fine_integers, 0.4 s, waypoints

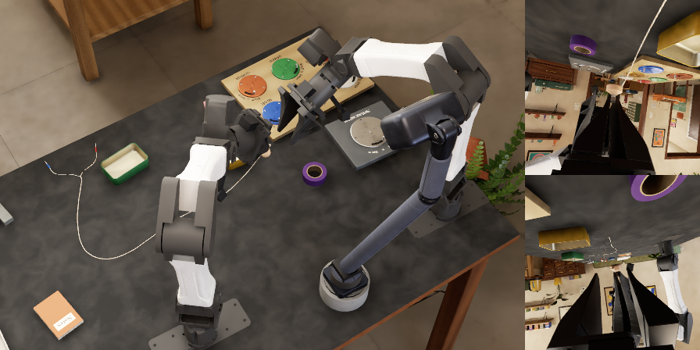R 334 -62 110, -7 85 -52, -100 -9 -3, 41. L 324 5 114, 20 -83 -51, 97 22 2, 7. Camera -672 563 1595, 51 -29 -81, -49 -87 0
33437,-6168,10964,-16923,15126,9207,4100,32440,465,11398,13862,17206,-7633,723

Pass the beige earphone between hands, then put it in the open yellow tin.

33371,-4961,10636,-16962,15118,9206,4100,32556,1095,12283,15183,16017,-8545,0
